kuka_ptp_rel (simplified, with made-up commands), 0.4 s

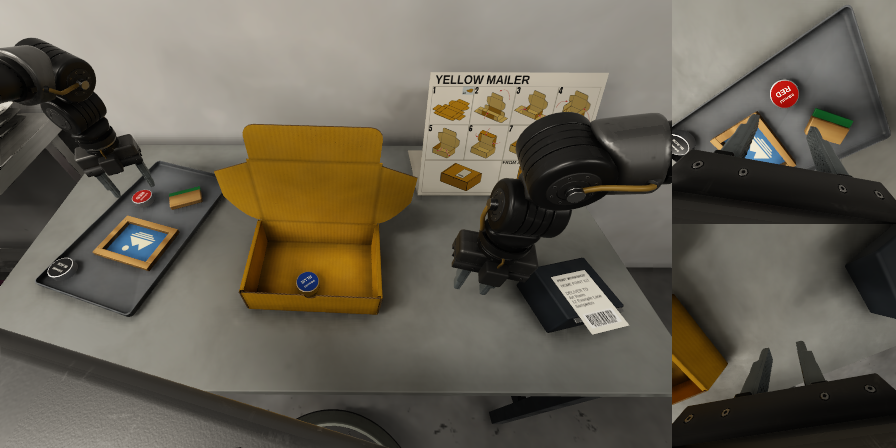R joints 102 22 -112 119 -70 2 6, 439 -153 108, 0 0 -100, -1 -100 0, 35. L joints 101 58 -125 61 -68 17 -43, 521 628 85, 2 0 -100, 67 -74 1, 67. Torso joints 705. Base. Head 14 52. Camera 124 20 614, 60 15 -78, 25 -97 0

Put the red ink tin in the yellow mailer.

R: PTP_REL {A1 0.31, A2 -0.02, A3 0.17, A4 0.29, A5 -0.13, A6 0.24, A7 0.32}
L: PTP_REL {A1 -4.15, A2 -7.28, A3 -3.95, A4 -17.77, A5 -0.66, A6 10.49, A7 -1.27}
SET_torso({t1 -2.2})
